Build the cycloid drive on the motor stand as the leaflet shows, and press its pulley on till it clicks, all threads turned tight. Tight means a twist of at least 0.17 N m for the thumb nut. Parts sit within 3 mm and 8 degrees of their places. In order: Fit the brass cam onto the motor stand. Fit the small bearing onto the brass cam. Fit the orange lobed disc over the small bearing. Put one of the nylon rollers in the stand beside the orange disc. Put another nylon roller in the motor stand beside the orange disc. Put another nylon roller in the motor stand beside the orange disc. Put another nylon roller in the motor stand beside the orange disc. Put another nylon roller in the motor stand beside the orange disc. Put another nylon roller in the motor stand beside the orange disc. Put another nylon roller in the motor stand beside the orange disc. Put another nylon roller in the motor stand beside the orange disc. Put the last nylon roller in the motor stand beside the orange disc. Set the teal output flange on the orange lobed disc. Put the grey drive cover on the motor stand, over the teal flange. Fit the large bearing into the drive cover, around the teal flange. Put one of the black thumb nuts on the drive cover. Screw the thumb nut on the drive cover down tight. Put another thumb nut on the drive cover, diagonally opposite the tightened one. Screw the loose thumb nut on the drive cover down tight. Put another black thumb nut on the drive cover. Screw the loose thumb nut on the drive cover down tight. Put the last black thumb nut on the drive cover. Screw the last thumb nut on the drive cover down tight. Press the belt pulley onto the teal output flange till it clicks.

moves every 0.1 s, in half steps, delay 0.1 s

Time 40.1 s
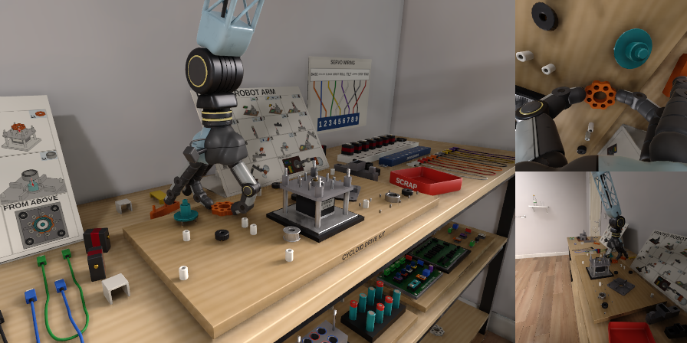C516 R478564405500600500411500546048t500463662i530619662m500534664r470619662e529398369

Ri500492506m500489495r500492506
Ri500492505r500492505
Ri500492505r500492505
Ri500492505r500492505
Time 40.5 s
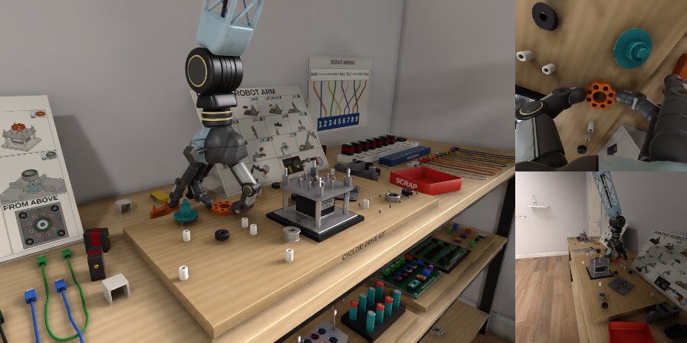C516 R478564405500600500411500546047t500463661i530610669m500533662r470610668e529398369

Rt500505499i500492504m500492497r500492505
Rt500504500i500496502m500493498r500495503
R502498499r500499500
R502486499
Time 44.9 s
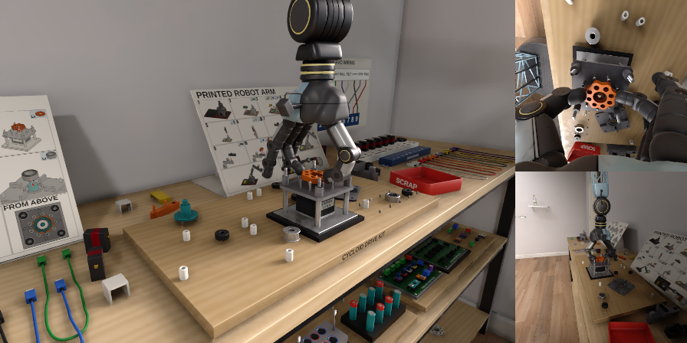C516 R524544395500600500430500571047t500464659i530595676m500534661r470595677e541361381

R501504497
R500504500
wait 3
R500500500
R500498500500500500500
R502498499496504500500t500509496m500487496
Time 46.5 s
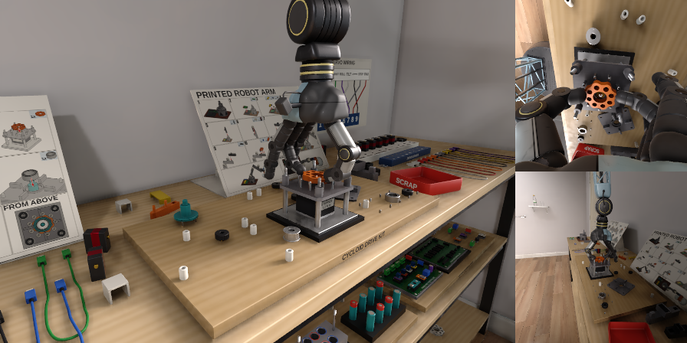C516 R524544396501600496433504574047t500464659i530595676m500534661r470595677e541362384

hold
hold
hold
R501502502
hold
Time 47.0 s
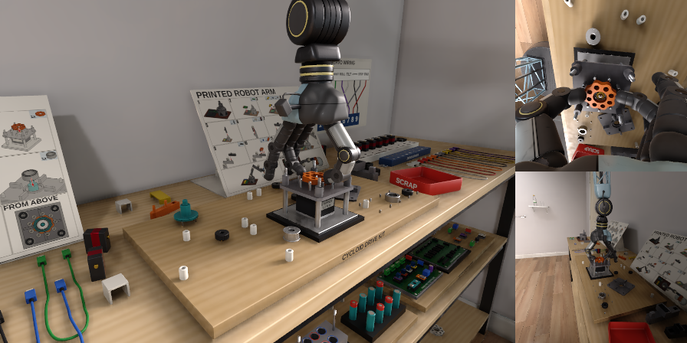C516 R524545395501600496433503574047t500464659i530595676m500534661r470595677e541362384

R501502502
R501504502
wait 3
Rt500505498m500493498
Rt500500501m500499500
Rm500500501
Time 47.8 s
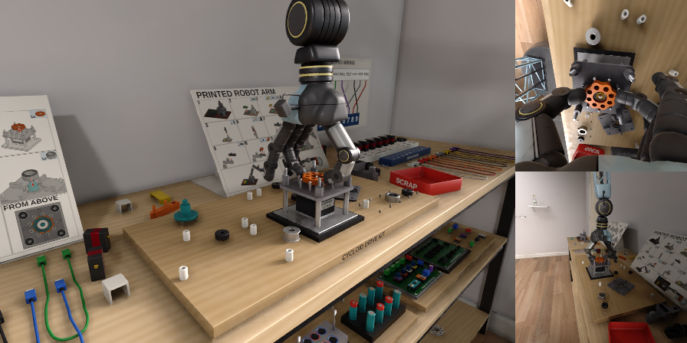C516 R524545395501600496433504574047t500464658i530595676m500534661r470595677e541363384

Rt500499501m500501502
Rt500499502m500501503
Rt500498503
Rt500498504
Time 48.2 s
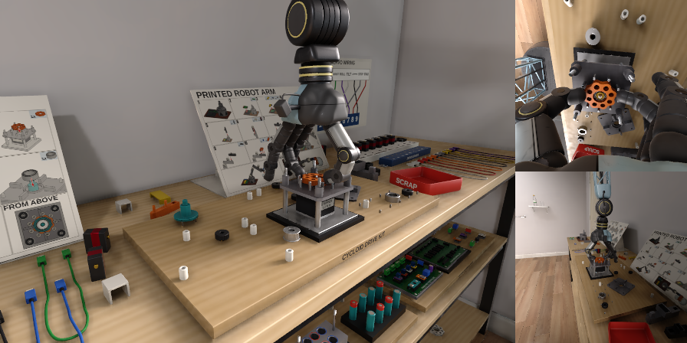C516 R524545396501600496433504574050t500463658i530595676m500536663r470595677e541363384

hold
R503504501
Rt500497502
hold
R504504503t500500498i500530481m500500497r500530480
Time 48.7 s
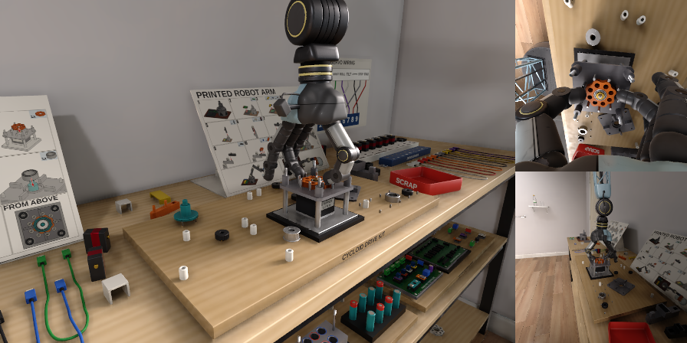C516 R524545395502600496433504574050t500463661i530595676m500536665r470595677e541362383

R504494503t500504497m500496495
R503482501t500508498m500493496
R500460496501494502500t500510498m500490498e509464475
R495448487500488500500m500489500r500503498e510454459
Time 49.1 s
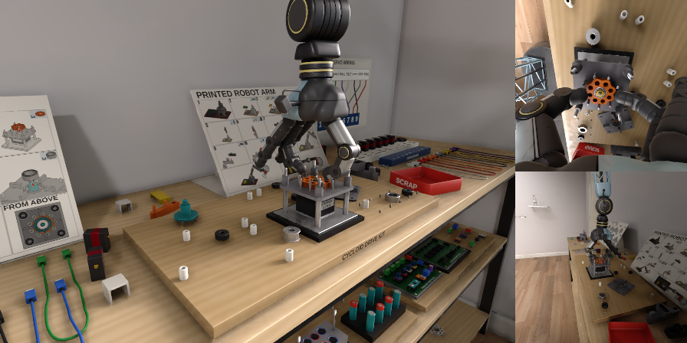C516 R524543396501600496433503574041t500468658i530623658m500531660r470623658e541361383

R486452469500476500500t500506500m500490500e507460449
R479472452500464500500m500495500
R474496432500448500500m500497500
R468514417502436499500t500502500m500498500
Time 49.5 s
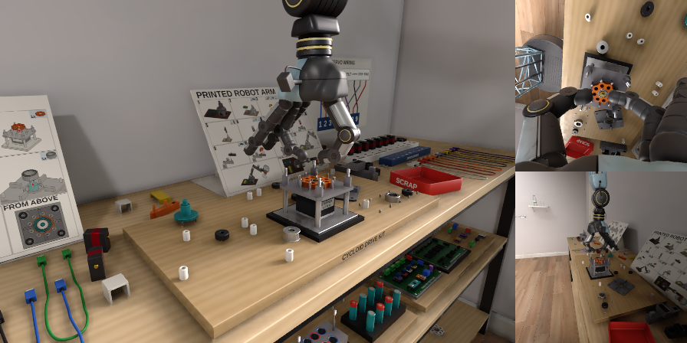C516 R521535388501600497419503559024t500475658i530624657m500521660r470625657e543354375

R463532407503428501500t500503500
R461546403504424503500t500501499m500497499
R464548410502430504500t500504498i500495504m500493497r500497503
R469546424502440504500t500500499i500500499m500499500r500499500
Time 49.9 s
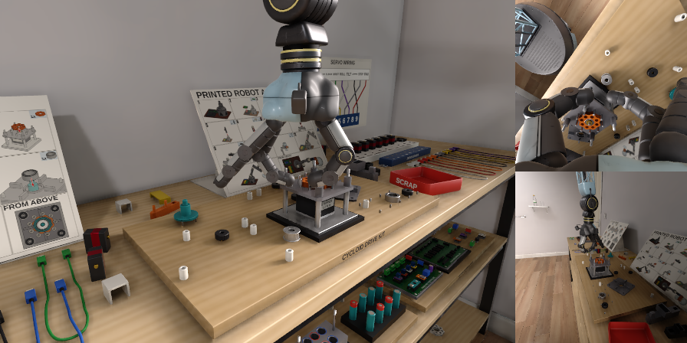C516 R514542370502600499401502512019t500477658i530624657m500519660r470625657e538359361

R478546444500456504500t500501500i500501499m500502501r500500499
R487548462499470503500r500502498
R493542483499486503500
R496530493501494502500
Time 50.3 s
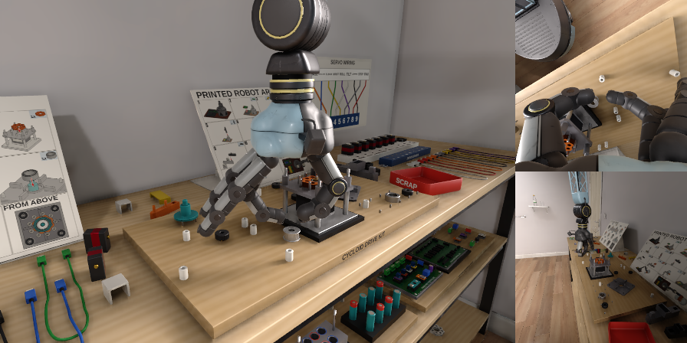C516 R509551359500600500401500483018t500478658i530625657m500519660r470625657e534368353

R501516497
hold
hold
hold
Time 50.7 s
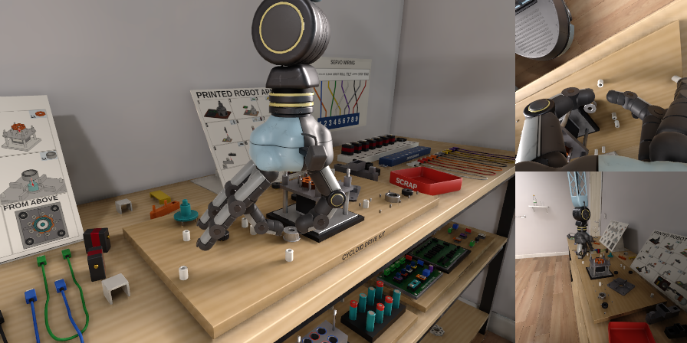C516 R509554359500600501402500482018t500478658i530625657m500519660r470625657e533372352

hold
hold
R500508500
R498518501
R500532500
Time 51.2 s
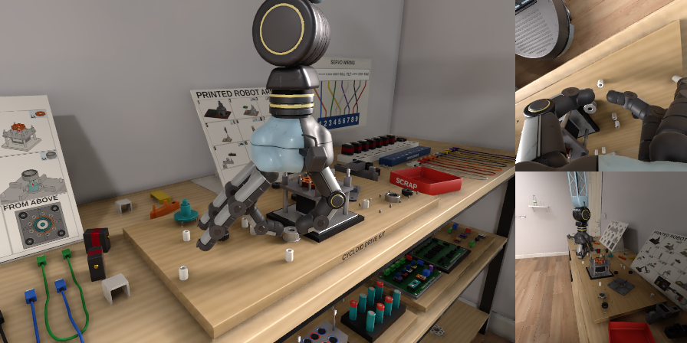C516 R509555359500600501402500482018t500478658i530625657m500519660r470625657e533372352

R500538500
R500534500498500501500
R500524500
R501512502
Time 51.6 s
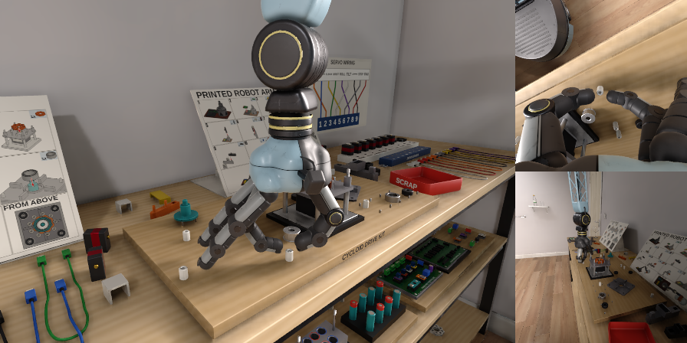C516 R509562358500600500402500482018t500478658i530625657m500519660r470625657e531379353

R501504502
hold
hold
hold
Rt500503500m500498500
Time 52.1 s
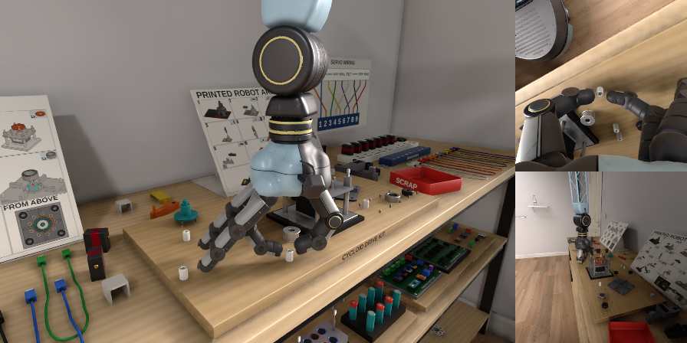C516 R509563359500600500402500482018t500478658i530625657m500519660r470625657e530380354

Rt500506500m500495500
hold
Rt500504500m500495500
Rt500503500m500495500
Rt500503500m500495500
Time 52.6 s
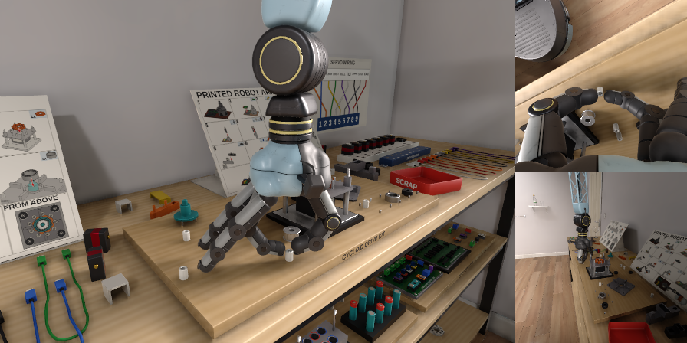C516 R509563359500600500402500482008t500483658i530625657m500514660r470625657e530380355

Rt500504500m500498500
Rt500501499i500499501m500496498r500498502
Rt500501498i500494505m500495497r500494505
Rt500503498i500493506m500493497r500493506
Ri500492506r500493506
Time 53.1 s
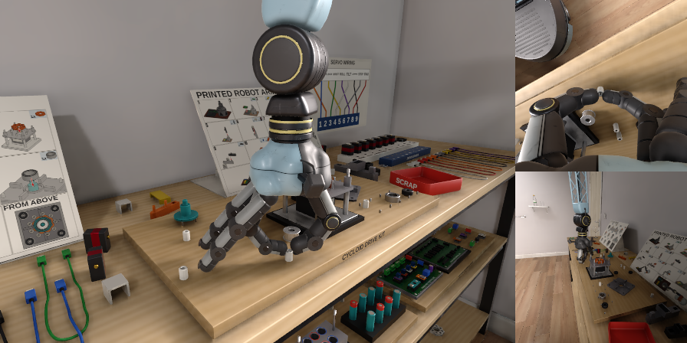C516 R509563359500600500402500482005t500484658i530623658m500512660r470623658e530380354

Rt500504498i500492506r500492506
Rt500505497i500492506m500493496
Ri500493505m500492496r500495504
R503496501t500506497i500492505r500494504
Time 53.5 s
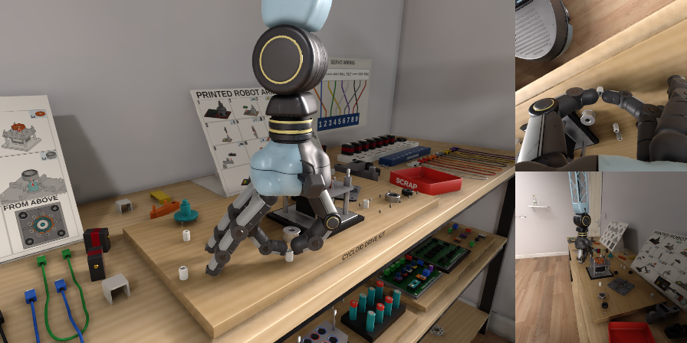C516 R509563359500600500402500482005t500484658i530613666m500511660r470614666e530380354

R503486501m500491495r500494504
R500464500t500507496i500493504m500490494r500497502
R500440500i500493504m500489494r500495503
R504418507500498500500t500508496i500493504m500488494r500495503
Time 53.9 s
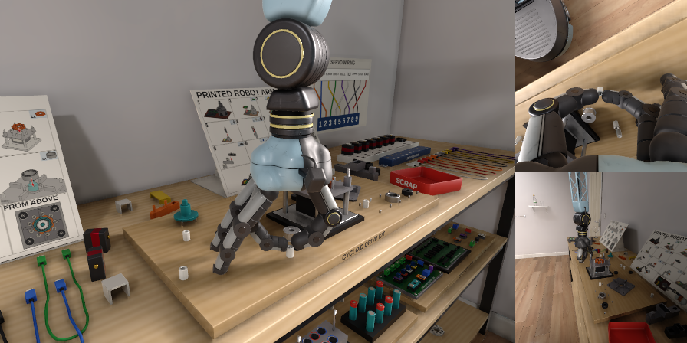C516 R509560359500600500402500482005t500484658i530605671m500511660r470608670e531377354

R512404519500494500500i500494503
R526406541499488498500i500495502r500496502
R541418566499480498500
R554442587501472497500t500508495i500498501m500488493r500496502
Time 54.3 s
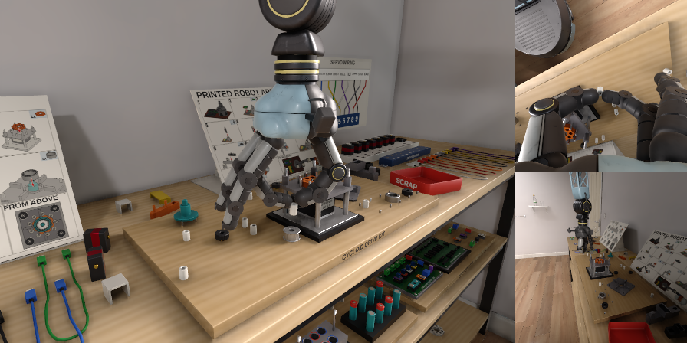C516 R512542362499600500403499478004t500484658i530597675m500511661r470603673e537360357

R563464600500468500500i500499501r500496502
R566482601499468498500
R562492596499470498500
R552504581499474498500i500499500r500497501
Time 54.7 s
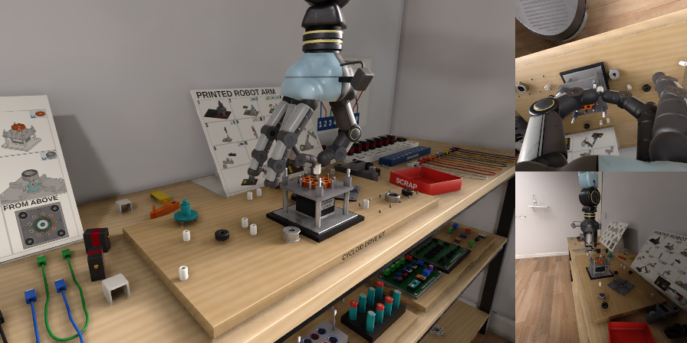C516 R524533381499600500409499458004t500484658i530595676m500511661r470599675e545351376

R541514562500480500500
R526522541500488500500
R515526519502494499500
R505520506
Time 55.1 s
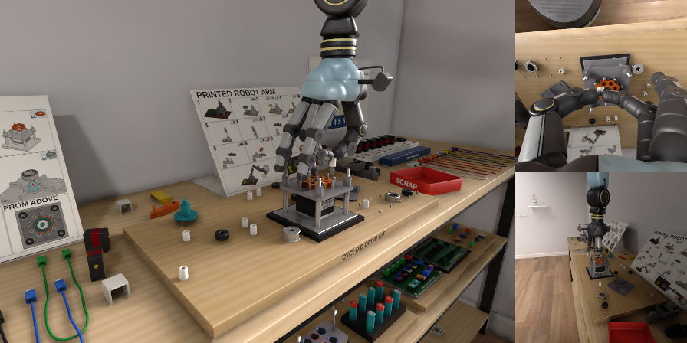C516 R533535395500600499417499445004t500484658i530594676m500511661r470596676e548352390

R500510500
hold
hold
hold
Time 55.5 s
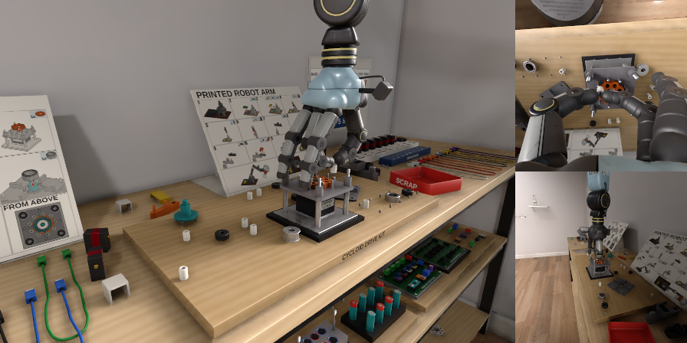C516 R533538396500600500417500444004t500484658i530594676m500511661r470595676e547355390

hold
R502502504
R505502506
R505502504
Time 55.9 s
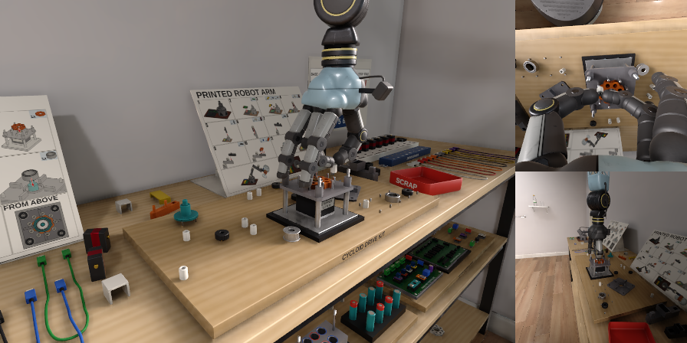C516 R533538396500600500417500444004t500484658i530594676m500511661r470595676e547355390

hold
R500506500
R500510500
R500514500
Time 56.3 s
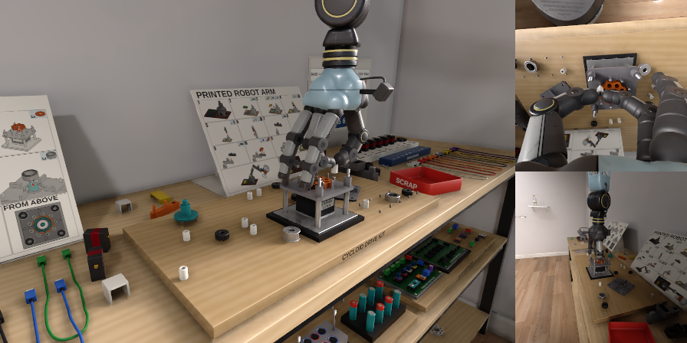C516 R534539396500600500417500444004t500484658i530594676m500511661r470595676e547355391

R500512500
hold
hold
hold
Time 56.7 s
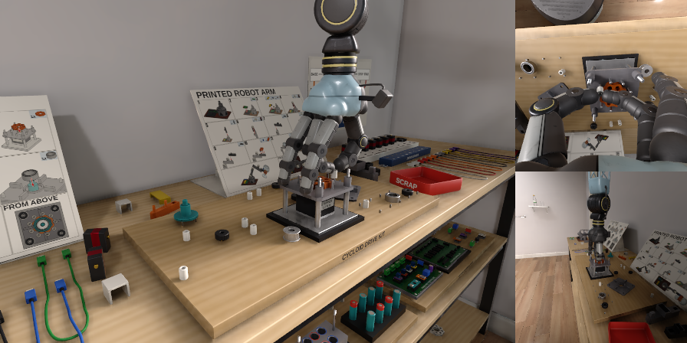C516 R534541396500600500417500444004t500484658i530594676m500511661r470595676e546357391

R500506500
R500512500
R500516500
R501516502
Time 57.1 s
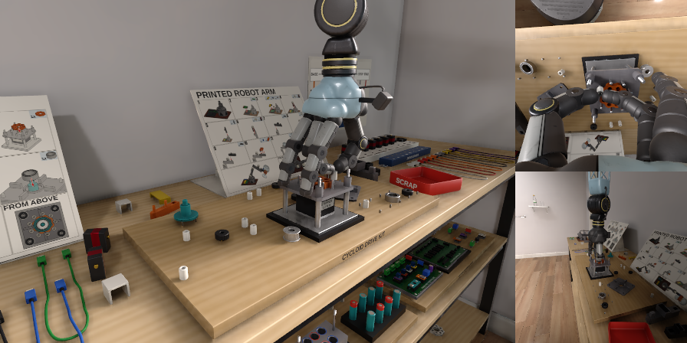C516 R534543396500600500417500444004t500484658i530594676m500511661r470595676e545359392

hold
hold
R500500500
hold
hold
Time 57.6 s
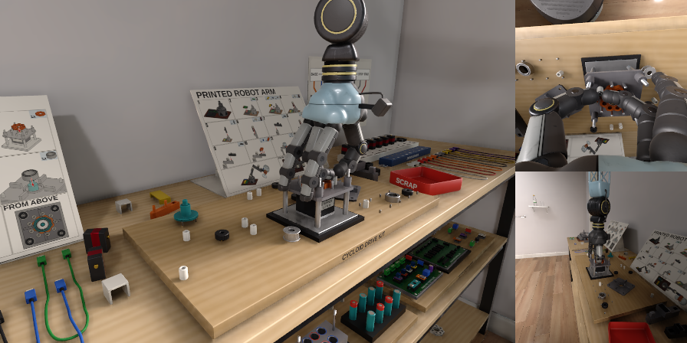C516 R534545396500600500417500444004t500484658i530594676m500511661r470595676e545361392

hold
Rt500504498m500494497r500499500
Rt500501500m500499500r500499500
Rt500499500m500501500r500501500
Rr500501500
Rt500498500m500502500
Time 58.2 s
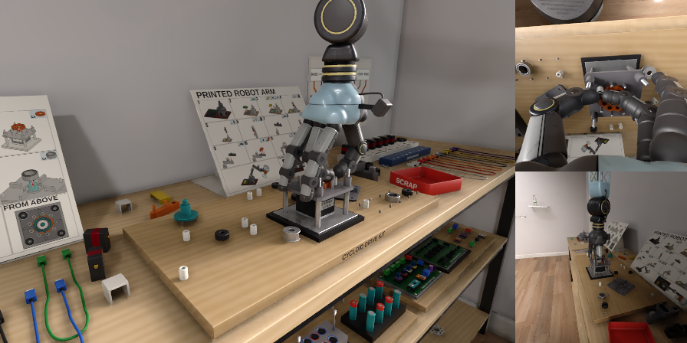C516 R534545396500600500417500444005t500484659i530594676m500512661r470596676e545361392

Rt500497500i500510495m500505500r500509495
Rt500495499i500519489m500507499r500517490
Rt500497499i500520488r500519489
Ri500519488m500503500r500518488
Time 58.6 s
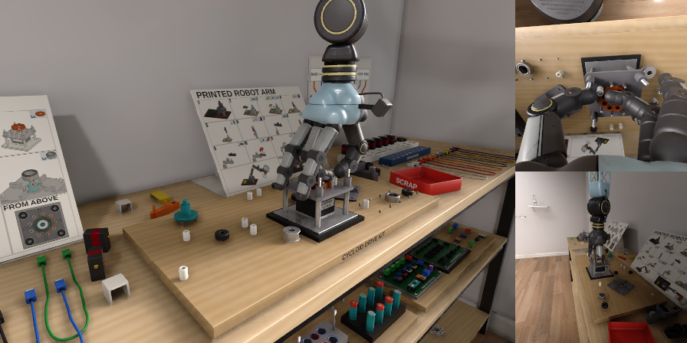C516 R534545396500600500417500444014t500480658i530607670m500517660r470607670e545361392

Ri500513491r500513490
Ri500508494
Ri500504497
Rr500502498
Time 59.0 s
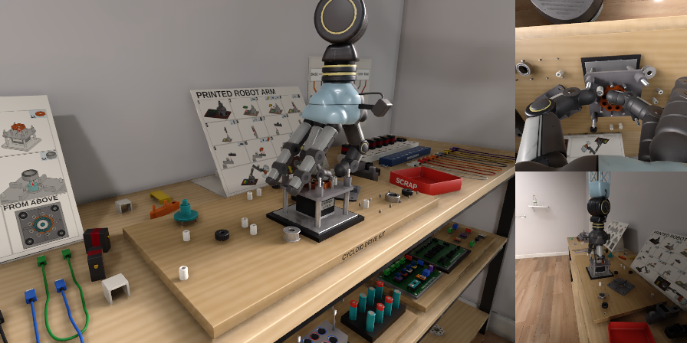C516 R534545396500600500417500444017t500479658i530624658m500519660r470623659e545361392

hold
Ri500502498r500501499
R500498500t500499500m500501500
R500490500
R500478500500498500500
R492466497500496500500
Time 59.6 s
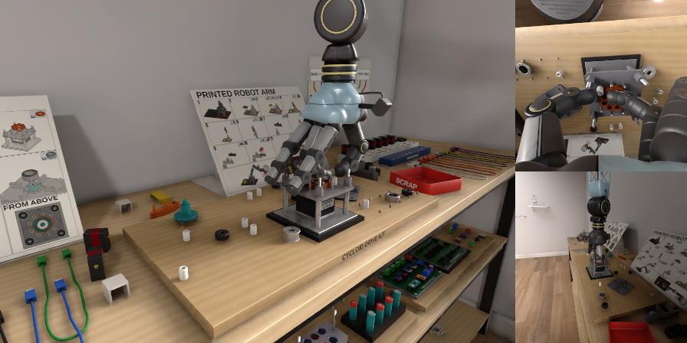C516 R534544396500600500417500444018t500479658i530623659m500519660r470624657e545360392

R480460492500492500500
R461472482500482500500
R439488473500474500500
R418500464500464500500e480512457
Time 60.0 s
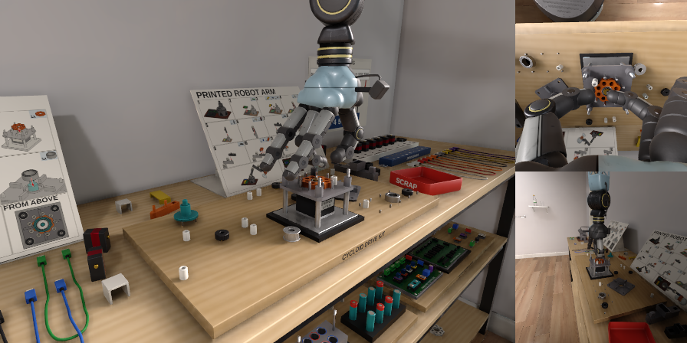C516 R530537395500600500421500439018t500478658i530623659m500520660r470624657e547354389

R401502457500458500500e477516451
R395508454500454500500e474528455
R395516455500456500500e473538465
R411532463498462501500e472550476
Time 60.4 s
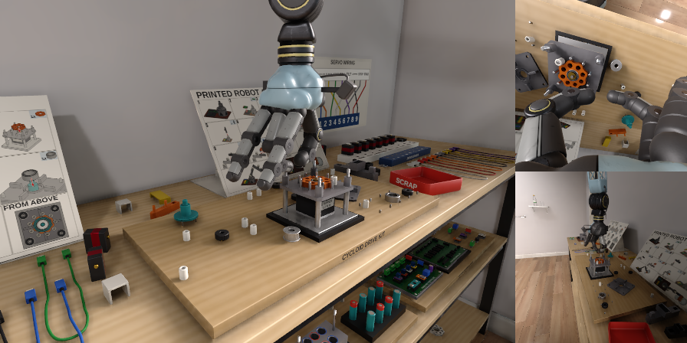C516 R511538387500600500441500419018t500478658i530623659m500520660r470624657e542358380

R431544471498470501500e471560484
R459560483501482502500e474564493
R479564491501492502500e478560498
R494552497e484548499
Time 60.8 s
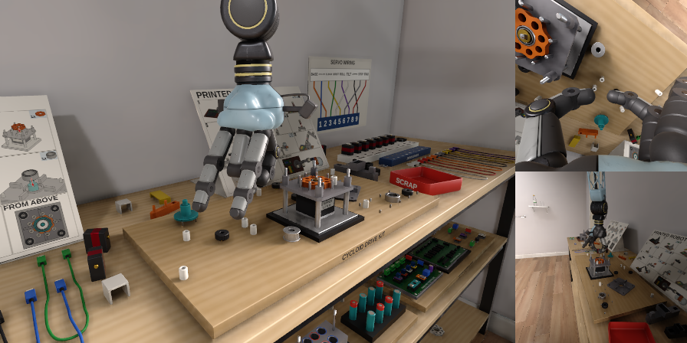C516 R496546381501600500460500408018t500478658i530623659m500520660r470624657e536369376

R497534499499500503500
R500514500
hold
hold
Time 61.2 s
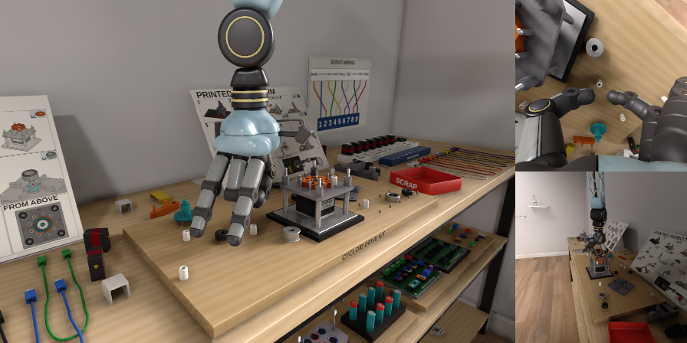C516 R495554380500600500461500408018t500478658i530623659m500520660r470624657e534376376

hold
hold
R501508502
R501518502
R501532502
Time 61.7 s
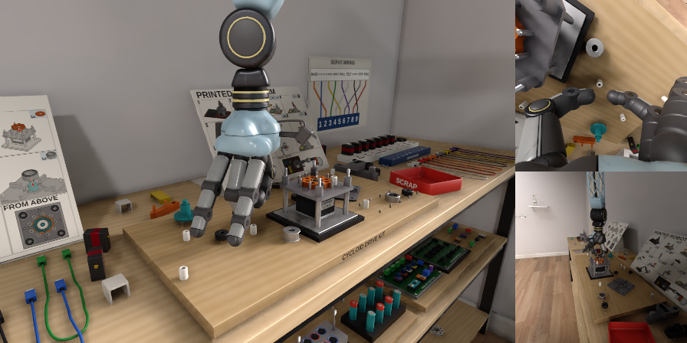C516 R495555380500600500461500408018t500478658i530623659m500520660r470624657e534377376

R501538502
R503536501
R500524500
R498512501
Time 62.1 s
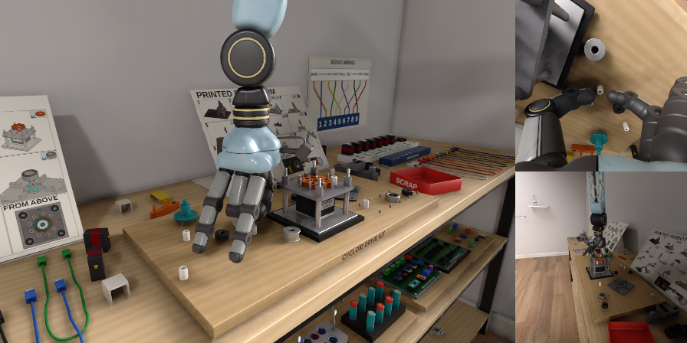C516 R495562380500600500461500408018t500478658i530623659m500520660r470624657e532383377

hold
hold
R502498499
hold
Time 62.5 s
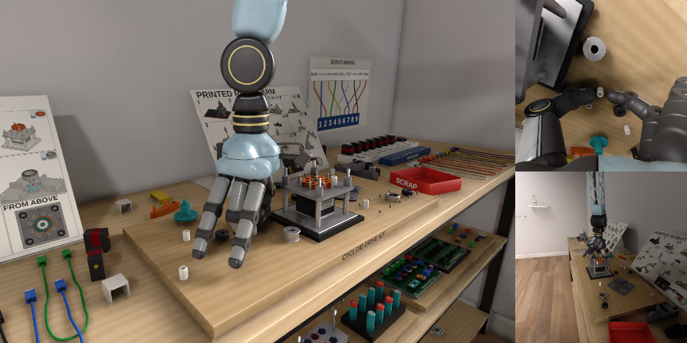C516 R495563380500600500461500408018t500478658i530623659m500520660r470624657e532385377

Rt500504500i500502498m500496499
Rt500505500m500495499
R500498500m500495500
Rt500504500m500495500
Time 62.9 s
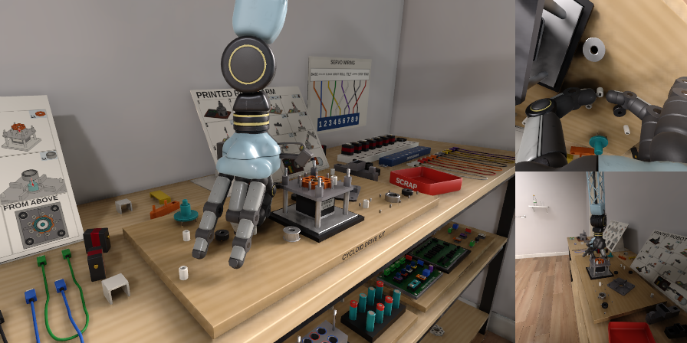C516 R495563380500600500461500408013t500481658i530622659m500517660r470624657e532385377

Rt500503500m500495500
Rt500503500m500495500
Rt500504500m500495500
Rt500501499i500502498m500497498r500499501
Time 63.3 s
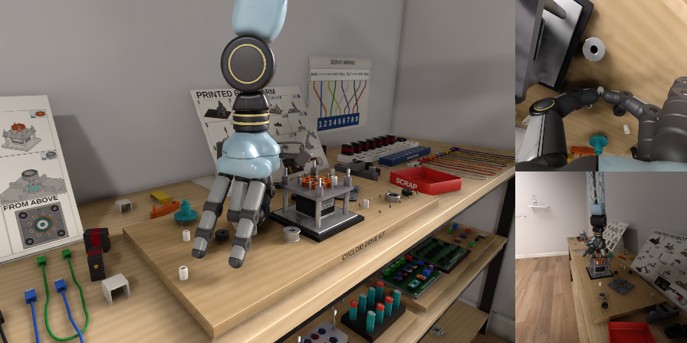C516 R495563380500600500461500408005t500484658i530622659m500512660r470624657e532384377

R500502500t500502498i500499501m500496497r500495505
Rt500504498i500498502m500494497r500494505
Rt500504498i500497502r500493506
Rt500505498i500497503m500493497r500496503
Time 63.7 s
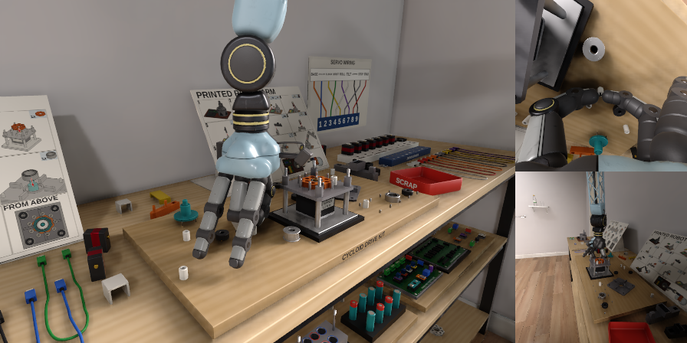C516 R495563380500600500461500408005t500484658i530621661m500512660r470621660e532384377

Ri500496503m500492496r500499500
Rt500506497i500493505m500491496r500500499
Ri500493505r500501499
R500500500i500493505m500490495r500502499
